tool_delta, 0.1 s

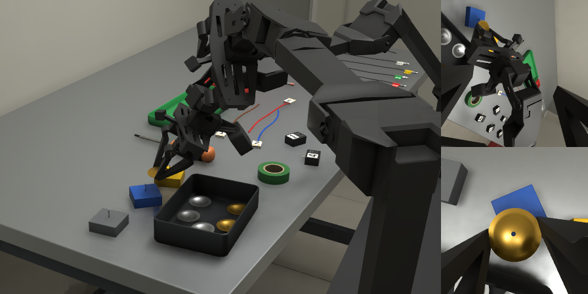R -85 595 1157, -52 86 -2, -14 -6 99, 38. L -8 365 1014, -33 62 71, -13 -78 61, 66. Camera 660, 1 43 90, 100 -3 0

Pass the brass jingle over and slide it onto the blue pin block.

R501500504500500500490 L500500500500500500500
